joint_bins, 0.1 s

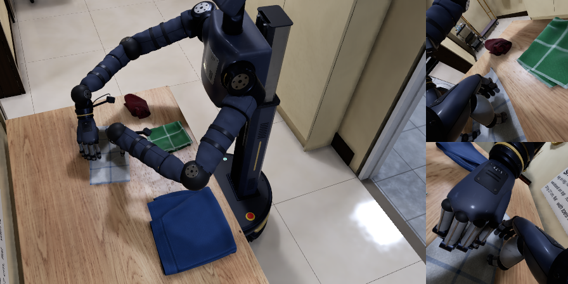R joints 67 10 -74 61 93 -61 -44, 580 66 823, -5 3 -100, 9 100 3, 48, tips 15 15 124, 21 78 125, 4 78 125, -12 79 121, -28 81 109. L joints 58 39 -70 97 91 -62 -49, 487 72 824, 5 -3 -100, 9 100 -3, 48, tips 15 -15 124, 21 -79 125, 4 -79 125, -12 -79 122, -27 -80 110. Torso joints 653. Base. Camera 552 1165 2046, -25 -62 -74, -95 31 6

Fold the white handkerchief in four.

127 127 128 126 128 128 127 127 128 128 128 128 128 128 128 128 128 128 128 128 128 128 128 126 128 128 127 129 129 125 128 128 128 128 128 128 128 128 128 128 128 128 128 128 128 128 128 128 128 128
